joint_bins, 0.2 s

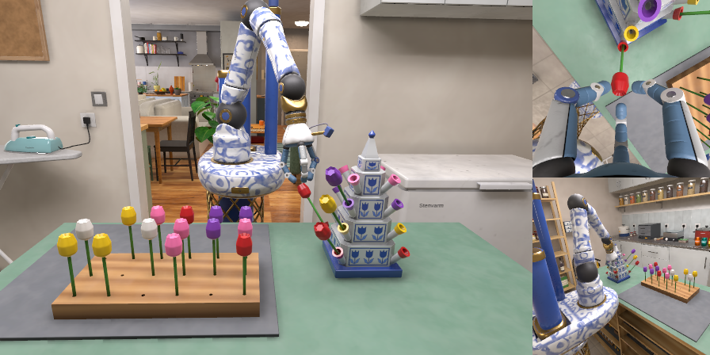R joints -71 12 -39 129 13 25 79, 395 220 188, 25 12 -96, 54 -84 3, 36, tips 0 -26 146, 22 13 146, -22 13 146. Torso joints 585. Base. Camera 1293 88 452, -96 3 -28, 3 100 1

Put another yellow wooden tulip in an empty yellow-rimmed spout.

121 122 114 122 104 140 142 81 128 127 128 129 128 128 127 129 128 128 128 128 128
